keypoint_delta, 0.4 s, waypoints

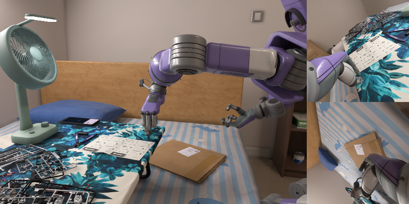R 327 317 1086, -96 -25 15, -22 95 21, 23, tips 17 21 107, 17 73 108, 6 43 74, -10 40 66. L -15 313 838, 0 100 0, 31 0 95, 0, tips 15 -34 125, 16 -55 126, 6 -44 74, -10 -40 66. Camera 563, 0 24 97, 100 -1 0

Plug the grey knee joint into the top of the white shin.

R499500500501496499499505501t500500500i500500500m500500500r500500500 L500500500500500499500500500t501489497i501509497m500500495r500500495
